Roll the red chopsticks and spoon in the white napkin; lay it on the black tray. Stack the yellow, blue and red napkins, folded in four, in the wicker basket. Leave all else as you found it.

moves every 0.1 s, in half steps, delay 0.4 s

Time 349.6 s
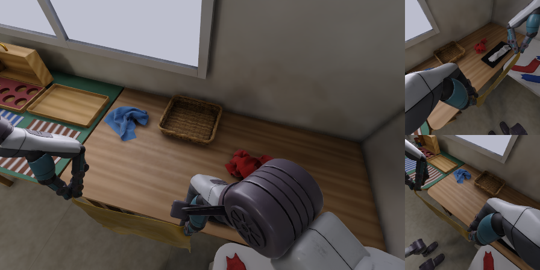C554 R501614273468586460497541591000t519551653i529564655m506559654e580570174 L434614292506586449439463430000t519449653i531436655m505439653e306592323

R499542498i500487495 L498544501497500499500e489510490
R499546498497500499500e501510502 L499546498
R500548500 L500546500498500501500
R501548502498500501500 L501548502
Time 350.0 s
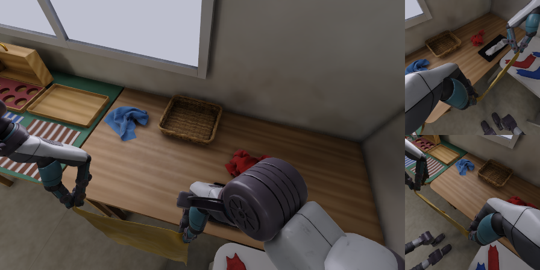C554 R501621271466581452495550587000t519551653i529564655m506559654e580572177 L434620290503581441440454434000t519449653i531436655m505439653e306596322

R500548500 L501546502
R501528502 L500528500
R500508500
hold
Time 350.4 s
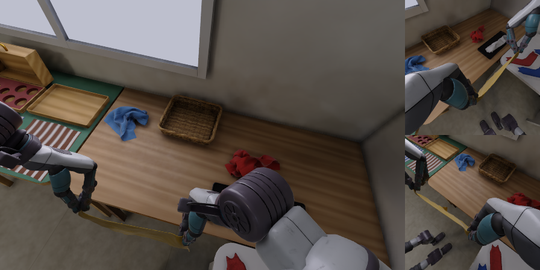C554 R501630271466580450496551586000t520551653i530564655m506559654e580575177 L434630290503580439440453435000t519449653i531436655m505439653e304599320

hold
R500500500
hold
hold
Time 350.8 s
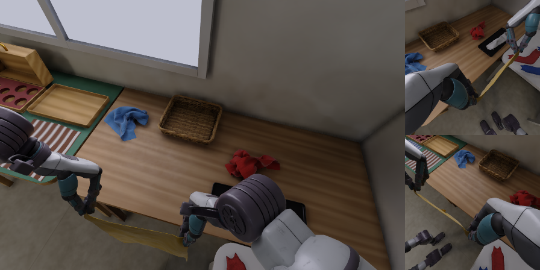C554 R501637271466579450495552585000t520551653i530564655m506559654e580578178 L434636290503579439440453435000t519449653i531436655m505439653e303601319

hold
hold
hold
hold
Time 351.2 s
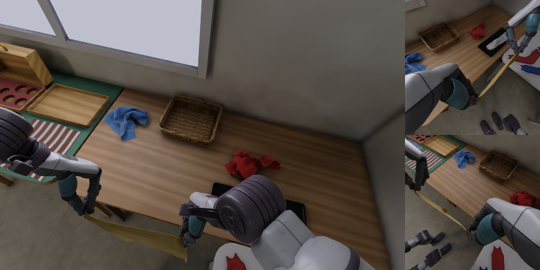C554 R501637271466580450495552586000t520551653i530564655m506559654e580578177 L434636290503580439440453435000t519449653i531436655m505439653e303601319

hold
hold
hold
hold
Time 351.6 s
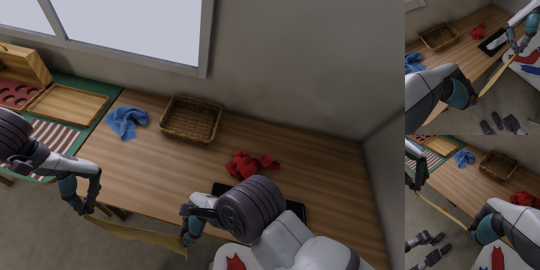C554 R501637271466580450495552586000t520551653i530564655m506559654e580578177 L434636290503580439440453435000t519449653i531436655m505439653e303601319

hold
hold
hold
hold
